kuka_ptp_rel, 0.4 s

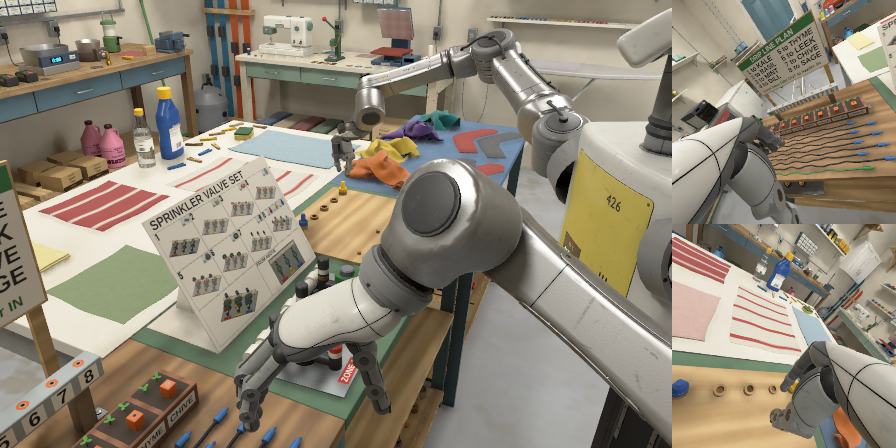R joints 77 107 -101 83 -104 48 -114, 482 -745 995, 0 1 -100, 48 -88 -1, 15, tips 15 29 134, 16 72 135, 7 47 80, -11 43 71. L joints 56 86 -32 133 75 -83 61, 560 333 1179, 0 0 -100, -100 0 0, 104, tips 9 10 133, 25 -112 135, 7 -113 135, -11 -113 131. Torso joints 735. Base. Camera 560 716 1567, -4 -89 -46, -100 4 1

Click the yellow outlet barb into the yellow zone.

R: PTP_REL {A1 -0.42, A2 -4.71, A3 -10.11, A4 -20.56, A5 20.44, A6 -9.98, A7 -20.66}
R: GRIP(14.1)
L: PTP_REL {A1 0.09, A2 -0.03, A3 0.00, A4 -0.05, A5 0.07, A6 -0.07, A7 -0.03}
